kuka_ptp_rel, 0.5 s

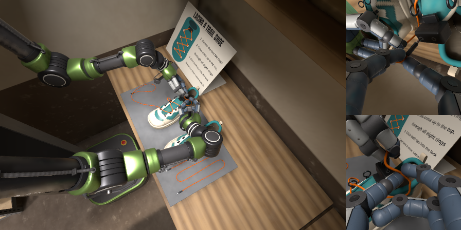R joints 11 15 67 65 -107 -13, 589 -92 164, 49 82 -30, 87 -46 19, 0, tips 0 -8 145, 12 6 145, -12 -21 98. L joints -19 6 95 1 -61 -87, 587 -50 187, 28 -79 -55, 61 59 -53, 9, tips 0 8 145, 12 -6 145, -12 -29 146. Torso joints 743. Base. Camera 356 -367 800, 19 36 -91, 88 -47 0

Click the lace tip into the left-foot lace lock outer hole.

L: PTP_REL {A1 -0.01, A2 -0.04, A3 -0.38, A4 0.00, A5 0.42, A6 0.01}
L: GRIP(7.6)
